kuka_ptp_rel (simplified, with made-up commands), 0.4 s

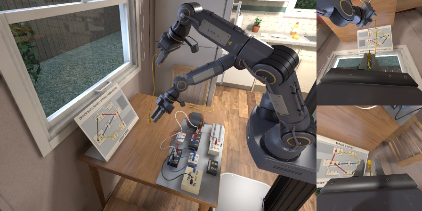R joints -39 72 -19 52 18 31 -20, 662 197 243, 44 43 -78, -64 76 6, 28. L joints 2 32 33 48 -37 78 1, 637 193 559, 51 -14 -85, 26 97 0, 11. Torso joints 573. Base. Camera 381 903 837, 29 -78 -56, -93 -36 2

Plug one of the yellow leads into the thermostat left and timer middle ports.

R: PTP_REL {A1 0.68, A2 4.37, A3 -0.85, A4 -8.49, A5 -0.42, A6 4.00, A7 2.08}
L: PTP_REL {A1 -0.01, A2 -0.04, A3 0.00, A4 0.06, A5 0.00, A6 -0.01, A7 0.03}
L: GRIP(0.0)
